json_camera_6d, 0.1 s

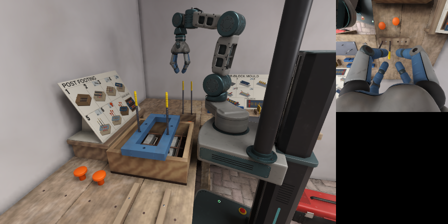R 76 -255 918, 3 93 37, -53 -30 79, 35, tips 0 -27 157, 27 0 157, 0 27 157, -27 0 158. Base. Camera 470, -3 -93 -37
{"arm": {"position": [0.076, -0.255, 0.918], "rotation": [-0.845, 0.221, -0.486, -0.533, -0.300, 0.791], "gripper": 0.035, "thumb": [0.000, -0.027, 0.157], "index": [0.027, 0.000, 0.157], "middle": [0.000, 0.027, 0.157], "ring": [-0.027, 0.000, 0.158]}, "base": [0.000, 0.000, 0.000]}

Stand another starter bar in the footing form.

{"arm": {"position": [0.092, -0.245, 0.953], "rotation": [-0.846, 0.224, -0.484, -0.533, -0.306, 0.789], "gripper": 0.035, "thumb": [0.000, -0.027, 0.157], "index": [0.027, 0.000, 0.157], "middle": [0.000, 0.027, 0.157], "ring": [-0.027, 0.000, 0.158]}, "base": [0.000, 0.000, 0.000]}
